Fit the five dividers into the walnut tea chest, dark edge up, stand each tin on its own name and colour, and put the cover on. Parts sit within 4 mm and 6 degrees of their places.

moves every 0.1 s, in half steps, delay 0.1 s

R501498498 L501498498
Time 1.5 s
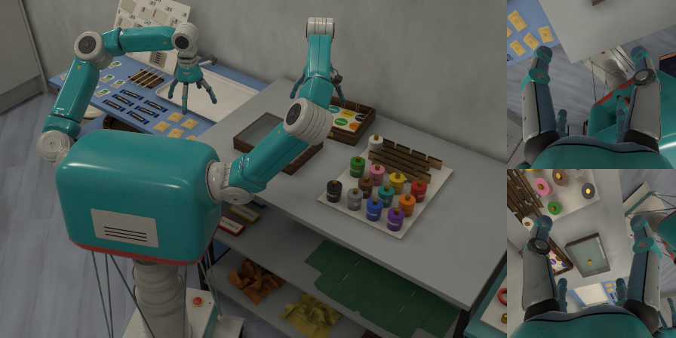C540 R541740614500600499403500524126t500427623i572500623m500572623r428500623e530712546 L446760648500600500597500476126t500573623i573500623m500427623r427500623e376718653

R499496498
R499492498
R499486498e492484498 L498498499e497494503
R499482498e490476497 Le497488503
R499476498e492472498 Le497486503
R501474498e494470498 L501500498e498486506
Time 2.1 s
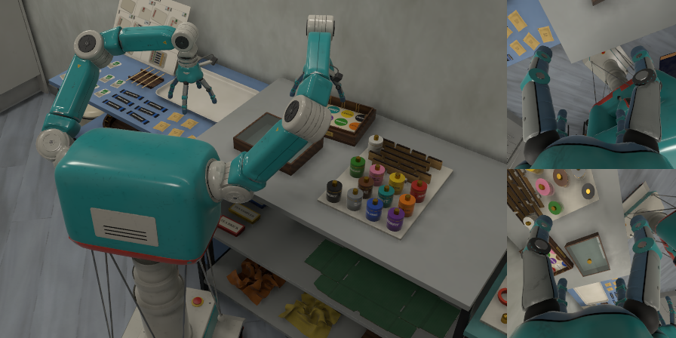C540 R541737613500600499403500524126t500427623i572500623m500572623r428500623e528707546 L446760648500600500597500476126t500573623i573500623m500427623r427500623e375716654

R500468500e494464498 Le498482506
R498466499e492462498 L500500500e498478506
R499462498e492460498 Le498478506
R501460498e492456498 Le498476506
R500456500e492454498 Le498474506
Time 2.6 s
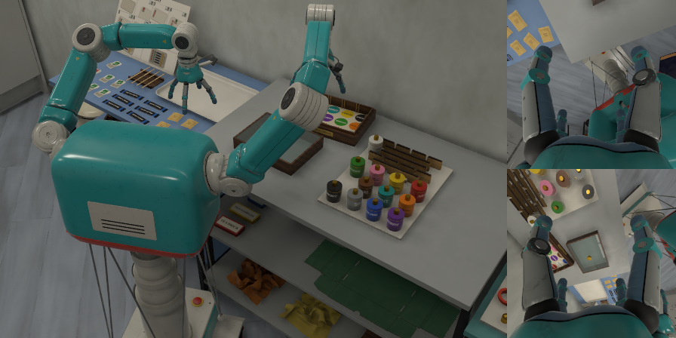C540 R541729613500600499403500524126t500427623i572500623m500572623r428500623e526697546 L446760648500600500597500476126t500573623i573500623m500427623r427500623e375711655

R500454500e492452498 Le500474506
R501454498e492452498 Le500474506
R501454498e492452498 Le501474504
R498454499e494454500 Le501476504
R498454499e496456501 Le501476504
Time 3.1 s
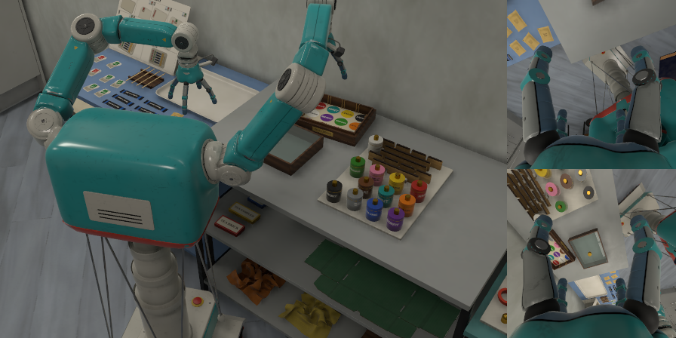C540 R541717613500600499403500524126t500427623i572500623m500572623r428500623e524684546 L446760648500600500597500476126t500573623i573500623m500427623r427500623e375703657

R500456500e498458499 Le503476505
R501456498e499458498 L500496500e503476505
R501460498e501458498 Le503476505
R500462500e501460498 Le503476505
R500466500e501464498 Le503480505
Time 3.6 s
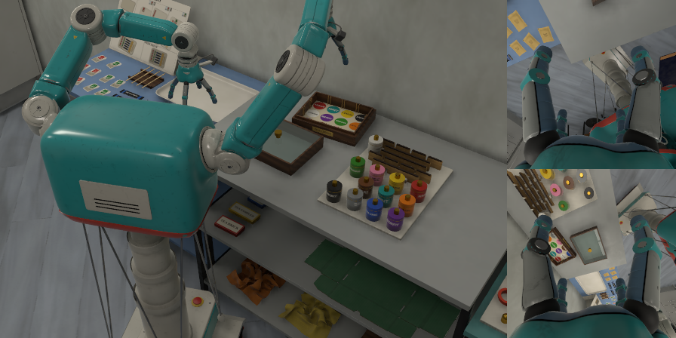C540 R541706613500600499403500524126t500427623i572500623m500572623r428500623e524672546 L446760648500600500597500476126t500573623i573500623m500427623r427500623e375697658

R499470498e501470498 Le503484503
R499474498e501478498 L501496498e501486502
R501478498e500482500 Le501490502
R500482500e500486500
R500486500e500490500
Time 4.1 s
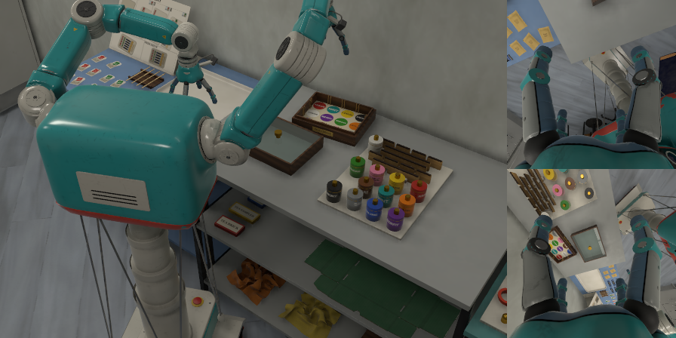C540 R542700613500600499403500524126t500427623i572500623m500572623r428500623e524666546 L446760648500600500597500476126t500573623i573500623m500427623r427500623e376694658

hold
hold
hold
hold
B500500499
B499500495
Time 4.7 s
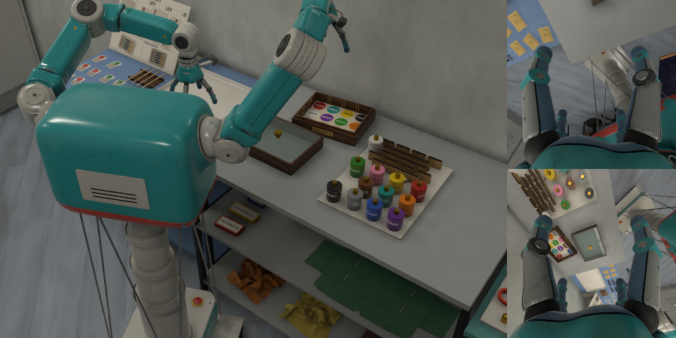C540 R542699614500600499403500524126t500427623i572500623m500572623r428500623e524665546 L446760648500600500597500476126t500573623i573500623m500427623r427500623e376693659

B499500488
B498500480
B497499472
R500496494 B497499466
R499498496 L501496498 B496498460
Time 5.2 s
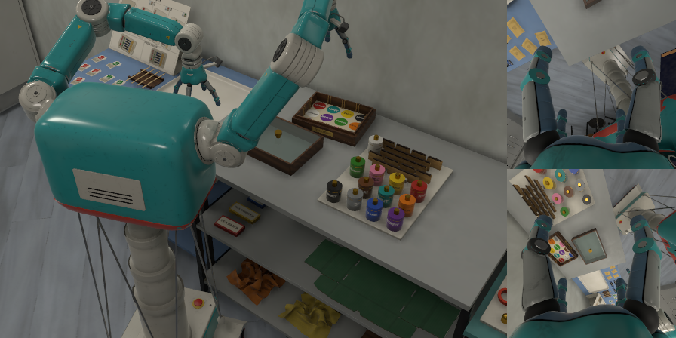C540 R543698603500600499405500531126t500427623i572500623m500572623r428500623e521665537 L451760644500600500595500469126t500573623i573500623m500427623r427500623e382693660

B495497453
R501498498 B494496446
B494494440
L501498498 B493493434
B493491428
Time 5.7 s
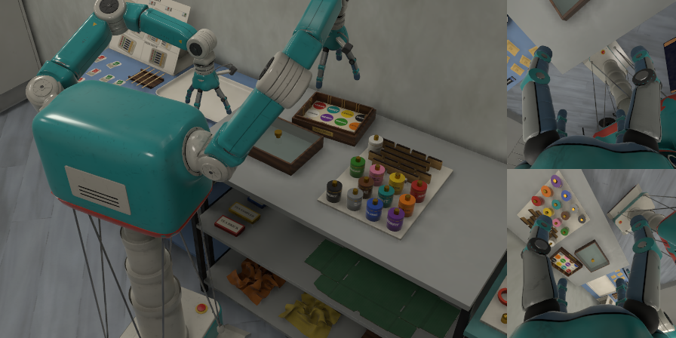C540 R545699576500600499412500547126t500427623i572500623m500572623r428500623e511665516 L462760634500600500588500452126t500573623i573500623m500427623r427500623e397693662

R501498498 B492490422
B491488418
B490486414
L501498498 B490484409
B490482405
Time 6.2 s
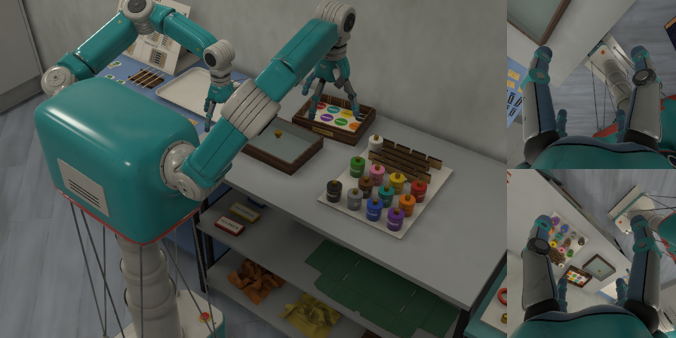C540 R540699539499600499427500569126t500427623i572500623m500572623r428500623e491666489 L475760616500600500572500431126t500573623i573500623m500427623r427500623e419693660

R499496498 B490479403
B490477402
R498498499 B490475397
B492473395
B493471391
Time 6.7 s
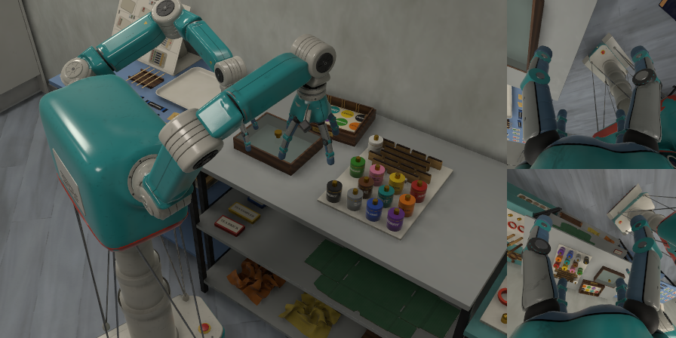C540 R523699500499600500450500587126t500427623i572500623m500572623r428500623e462666467 L482760593500600500550500413126t500573623i573500623m500427623r427500623e442693651

L501498498 B495469393
B497467398
B498465405
B498463419
L499496502 B498460429
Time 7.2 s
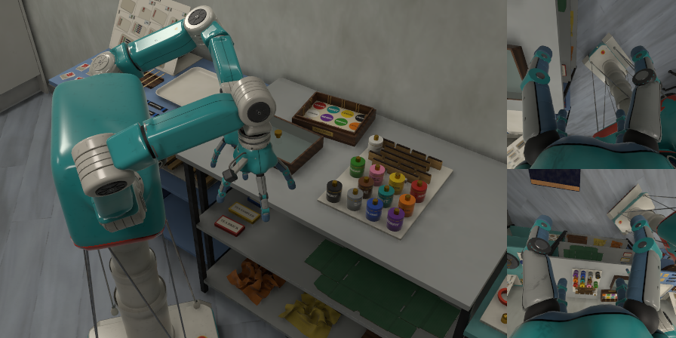C540 R493699465499600500481500598126t500427623i572500623m500572623r428500623e425666454 L486760566500600500519500402126t500573623i573500623m500427623r427500623e466693634

B497459431
R501498498 B497457437
B497456441
B497454444
R500498500 B497452457
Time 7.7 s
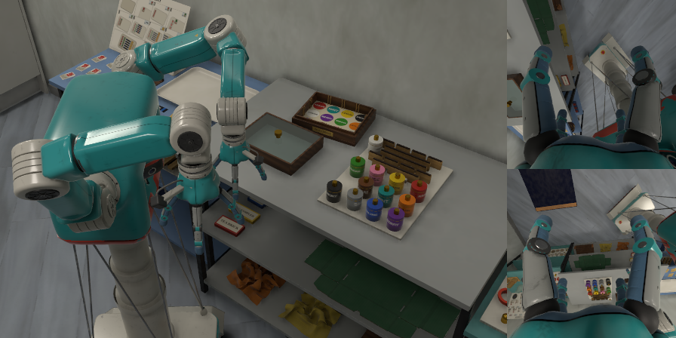C540 R470698449499600500502500600126t500427623i572500623m500572623r428500623e404666452 L484760549500600500498500400126t500573623i573500623m500427623r427500623e478693622

B497451463
B497450465
B498449474
R502498501 B498447484
B498446495
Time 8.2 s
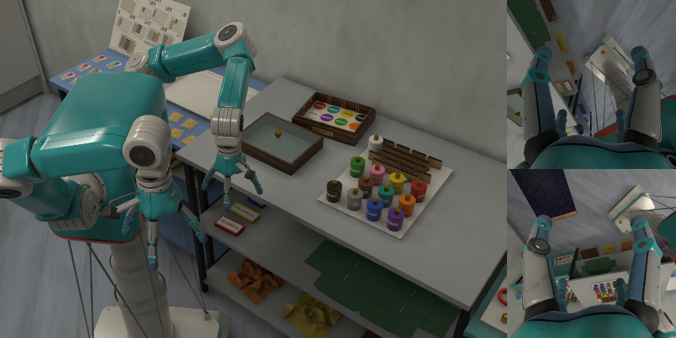C540 R455699442499600500515500599126t500427623i572500623m500572623r428500623e388666453 L481760539500600500485500401126t500573623i573500623m500427623r427500623e485693611

L501498502
hold
L498498501
hold
hold
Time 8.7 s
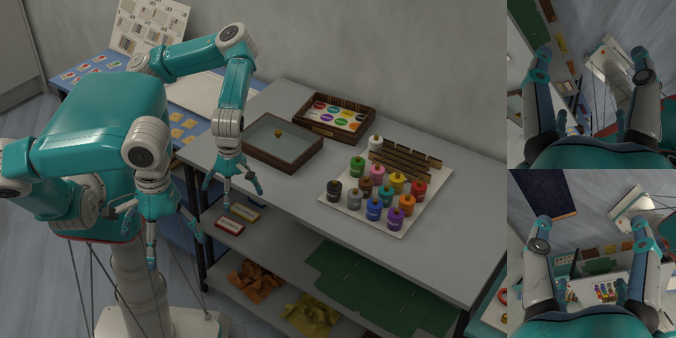C540 R455699442499600500515500599126t500427623i572500623m500572623r428500623e387665454 L482760539500600500485500401126t500573623i573500623m500427623r427500623e486693610

hold
hold
B502500497
B509500487
B519500467
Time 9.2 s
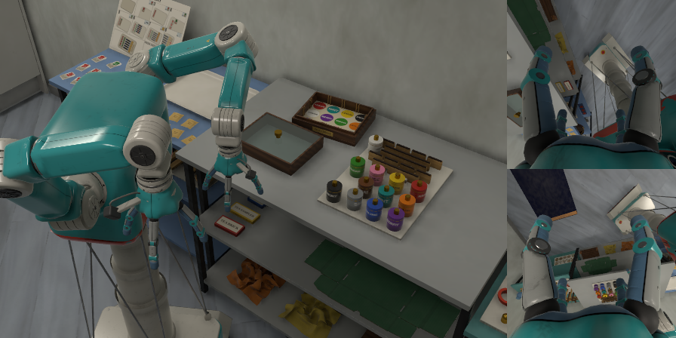C540 R458698442500600500513500599126t500427623i572500623m500572623r428500623e388665454 L482760541500600500486500401126t500573623i573500623m500427623r427500623e486693611

R501498496 B527498451
B534497460
L502498501 B540496457
B545495448
R501500496 B547494442
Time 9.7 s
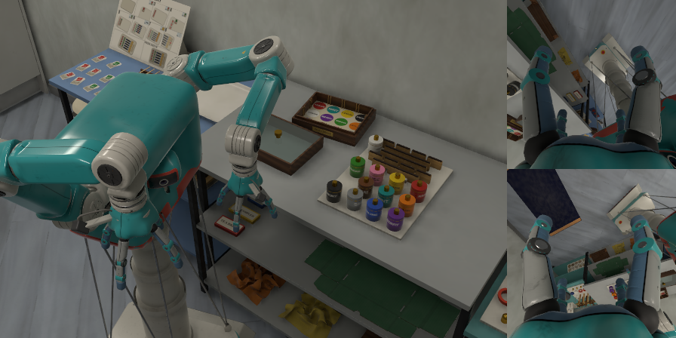C540 R446698429499600500536500593126t500427623i572500623m500572623r428500623e382666454 L493760518500600500464500407126t500573623i573500623m500427623r427500623e509693590

L499498498 B547493444
B544491451
B539490460
B533489469
B525487482
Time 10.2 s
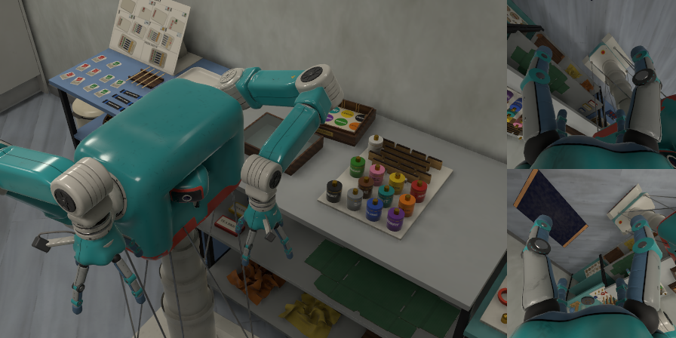C540 R433699414499600500560500580126t500427623i572500623m500572623r428500623e378666457 L502760488500600500440500420126t500573623i573500623m500427623r427500623e539693549

R499496502 L499496504 B515486497
R499496504 B505485511
L497496505
hold
R496498501
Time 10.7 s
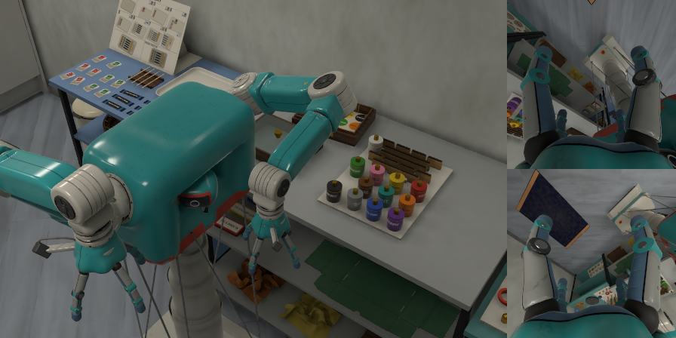C540 R436698412499600500560500580126t500427623i572500623m500572623r428500623e381665455 L505760486500600500440500420126t500573623i573500623m500427623r427500623e543693546

hold
hold
hold
hold
L507504512500498500500t500496500i496500500m500504500r504500500 B500500500
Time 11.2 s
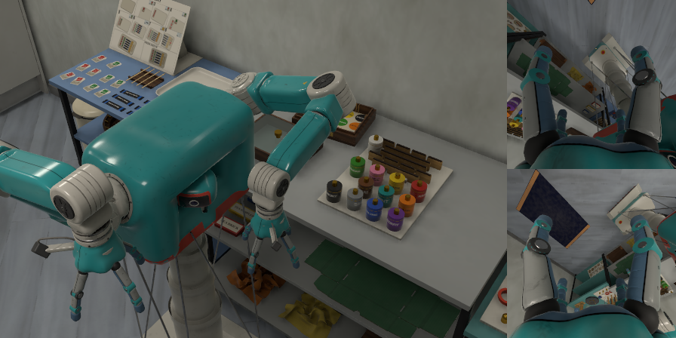C540 R436699412499600500560500580126t500427623i572500623m500572623r428500623e381665455 L505760486500600500440500420126t500573623i573500623m500427623r427500623e543693546

L520512526500496500500t500488500i488500500m500512500r512500500
L533522540500494500500t500488500i488500500m500512500r512500500
L541528550500492500500t500490500i489500500m500511500r511500500
L548534560500490500500t500494500i489500500m500511500r511500500
L557538568500488500500t500495500i489500500m500511500r511500500
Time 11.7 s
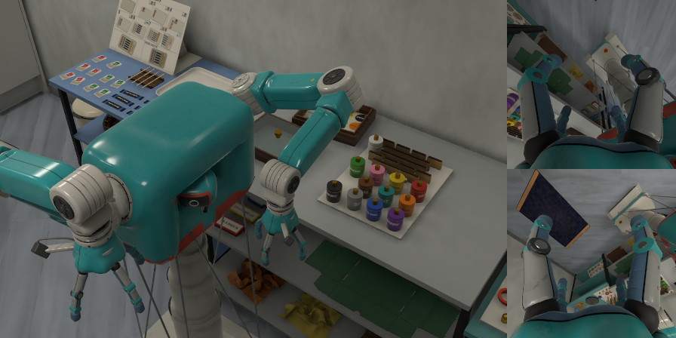C540 R436699412499600500560500580126t500427623i572500623m500572623r428500623e381665455 L513766495500600500444500417103t500558624i558500624m500442624r442500624e549694553

L561540574500488500500t500495500i489500500m500511500r511500500
L561540574500488500500t500494500i489500500m500511500r511500500
L561540574501488498500t500493500i489500500m500511500r511500500e539510572
L562538572501488498500t500492500i489500500m500511500r511500500e534510575
L564536572500488500500t500491500i488500500m500512500r512500500e531518578
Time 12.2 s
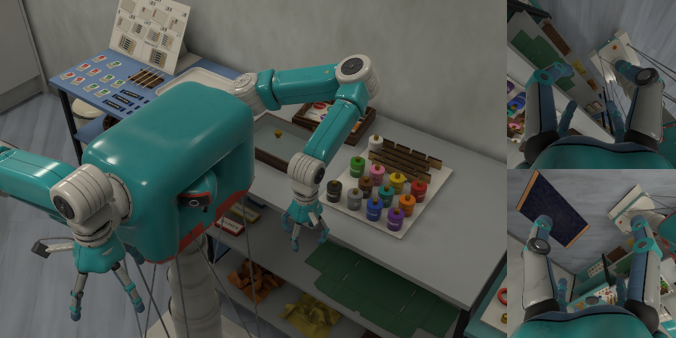C540 R436699412499600500560500580126t500427623i572500623m500572623r428500623e381665455 L530778517500600500454500411075t500548624i540500624m500460624r460500624e564698576

L566538573500488500500t500492500i488500500m500512500r512500500e528522582
L568534571500488500500t500489500i487500500m500513500r513500500e522518584
L570532572500488500500t500488500i487500500m500513500r513500500e515516585
L570528572500490500500t500487499i487500499m500513499r513500499
L573524570500490500500t500487499i493500499m500507499r507500499
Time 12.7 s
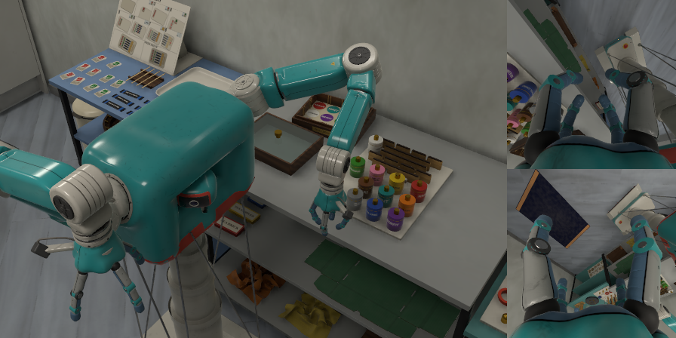C540 R436699412499600500560500580126t500427623i572500623m500572623r428500623e381665455 L549788537500600499464499407039t500531623i522500624m500478624r478500624e569703599

L572518574502488501500t500487500i495500500m500505500r505500500
L569514578502488499500t500496499i495500498m500505498r505500498
L566510581501488498500t500490495i481500491m500519491r519500491
L560508586500488500500t500498499i497500499m500503499r503500499e478500585
L554502588500488500500t500489496i488500494m500512494r512500494e472496584
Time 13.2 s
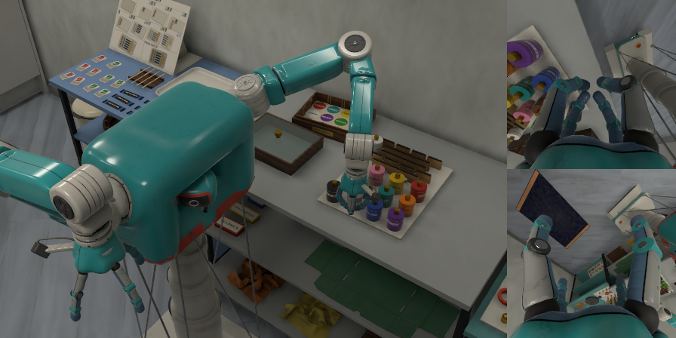C540 R436699412499600500560500580126t500427623i572500623m500572623r428500623e381666455 L566792558500600500475500403012t500516620i508500619m500492619r492500619e565706623

L548498587500488500500t500483491i481500486m500520486r519500486e468496576
L541498581500490500500t500502502i507500503m500493503r493500503e468500568
L536498569500492500500t500507505i511500505m500490504r489500505
L529498555501494498500t500507505m500491504
L521498540
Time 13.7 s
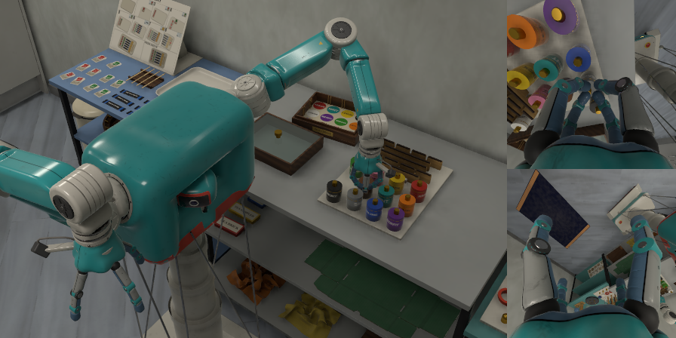C540 R436699412499600500560500580126t500427623i572500623m500572623r428500623e381665455 L577792578500600500483500401017t500516623i514500622m500485622r486500622e557706640

L509498521500498500500
L502498507
hold
hold
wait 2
L498496499
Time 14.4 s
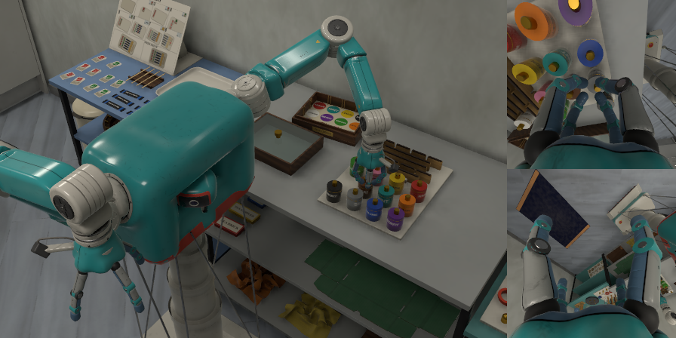C540 R436699412499600500560500580126t500427623i572500623m500572623r428500623e381665455 L578792581500600500484500401020t500517623i516500623m500484623r484500623e556706642

L498494499
hold
hold
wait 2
Le501514504
Le499522510
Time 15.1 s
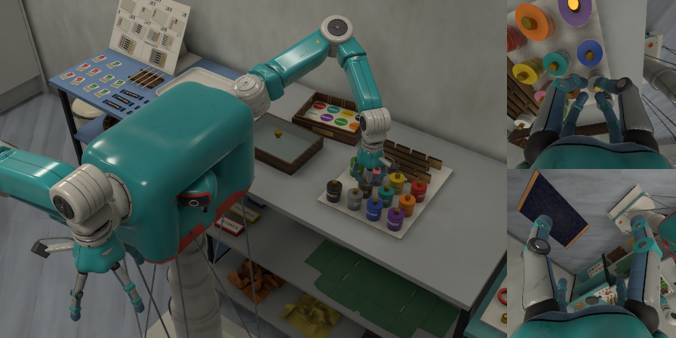C540 R436699412499600500560500580126t500427623i572500623m500572623r428500623e381665455 L578792581500600500484500401020t500517623i516500623m500484623r484500623e556707642

Le499524510
Le499526512
Le502528509
Le499522510
Le501522504
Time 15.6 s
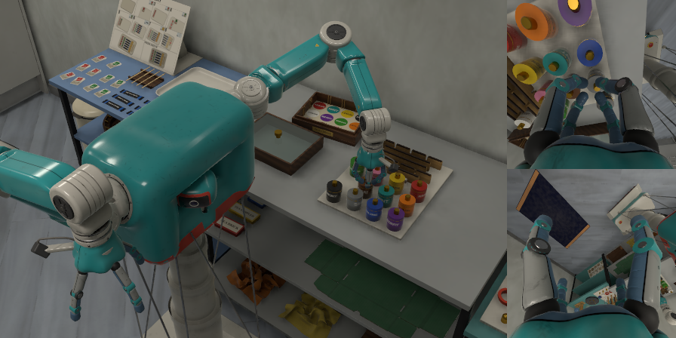C540 R436698412499600500560500580126t500427623i572500623m500572623r428500623e381665455 L578792581500600500484500401020t500517623i516500623m500484623r484500623e556713645

Le500528506
Le500530506
Le497528510
Le498526508
Le501532504
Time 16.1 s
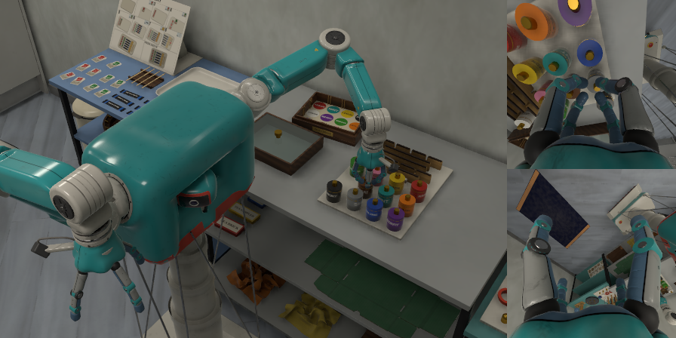C540 R436699412499600500560500580126t500427623i572500623m500572623r428500623e381666455 L578792581500600500484500401020t500517623i516500623m500484623r484500623e555720647

Le501538504
L499500502e498540506
Le498542506
Re504504501 Le497548505
Le498554501
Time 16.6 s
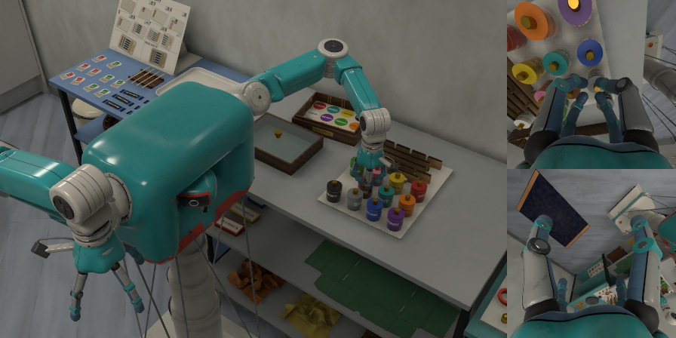C540 R436699412499600500560500580126t500427623i572500623m500572623r428500623e381666455 L578792581500600500484500401020t500517623i516500623m500484623r484500623e555731649

Le496560499
L498498501e493570496
L499498502e492572492
Le491576487
Le490574481
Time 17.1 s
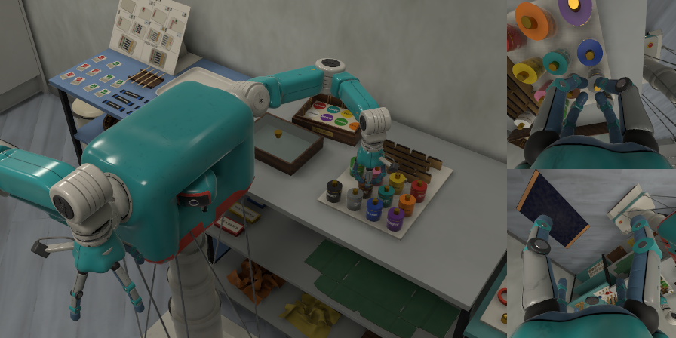C540 R436699412499600500560500580126t500427623i572500623m500572623r428500623e381665455 L578792581500600500484500401020t500517623i516500623m500484623r484500623e553745648

Le493548486
hold
hold
hold
hold
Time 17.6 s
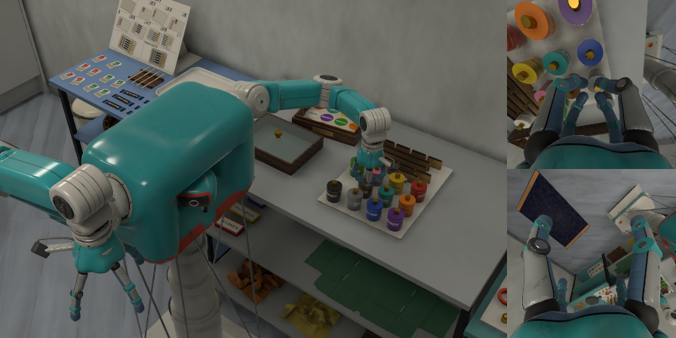C540 R436699412499600500560500580126t500427623i572500623m500572623r428500623e381665455 L578792581500600500484500401020t500517623i516500623m500484623r484500623e552755646

L509498515500498500500e496482514
L519498530500496500500e492462529
L529498547500494500500e490438537
L536498559500492500500e484442539
L548496570500490500500e478456538
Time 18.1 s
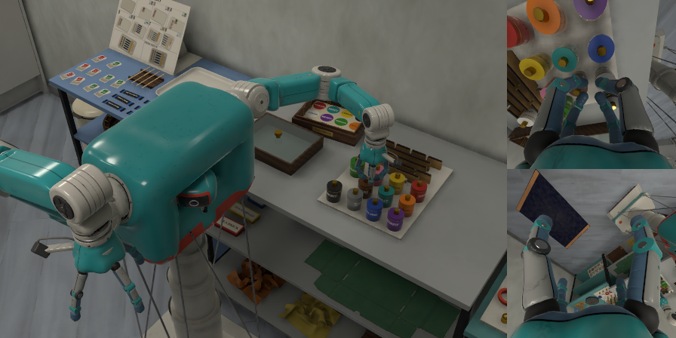C540 R436699412499600500560500580126t500427623i572500623m500572623r428500623e381665455 L583792588500600500487500401020t500517623i516500623m500484623r484500623e550745653

L554498580500488500500
L557498585500486500500
L558496587500486500500
L558496587500488500500
L558498587500488500500
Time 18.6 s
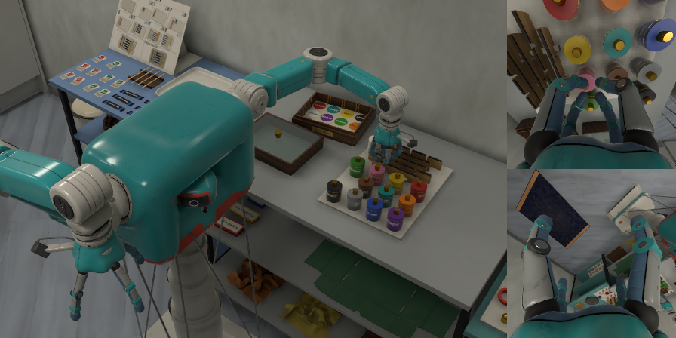C540 R436699412499600500560500580126t500427623i572500623m500572623r428500623e381666455 L597792610500600500499500400020t500517623i516500623m500484623r484500623e544737660

L558498587500488500500
L558500587500486500500
L557500583501486498500
L554502580501488498500e512516487
L547502572501490498500
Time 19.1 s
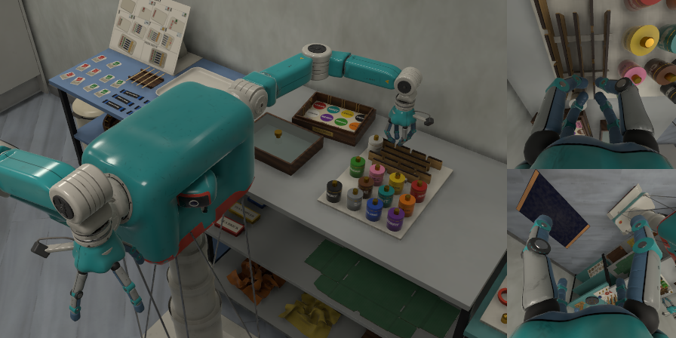C540 R436699412499600500560500580126t500427623i572500623m500572623r428500623e381665455 L613792634500600500511500401020t500517623i516500623m500484623r484500623e545738659

L540506562500492500500
L533510548502494501500
L525514538502496499500
L515518521
L504520507
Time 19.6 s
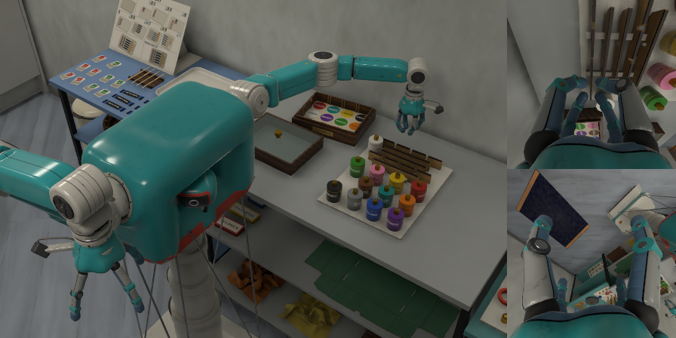C540 R436699412499600500560500580126t500427623i572500623m500572623r428500623e381665455 L622795648500600500517500401020t500517623i516500623m500484623r484500623e550741654

L500510500500500500500
hold
L500498500
hold
hold
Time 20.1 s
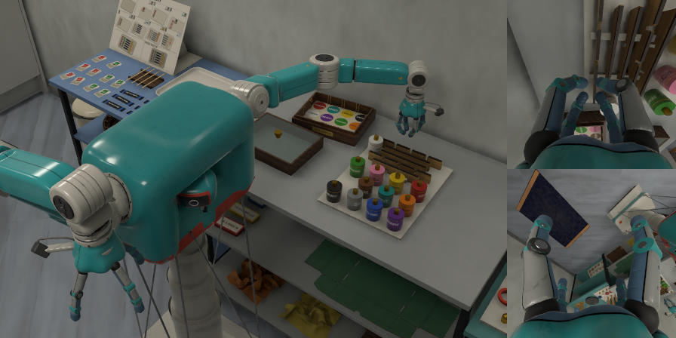C540 R436699412499600500560500580126t500427623i572500623m500572623r428500623e381665455 L622798648500600500517500401020t500517623i516500623m500484623r484500623e550742653

hold
L505498487
L513500474500502500500
L513518472502504501500
L511534480502504499500
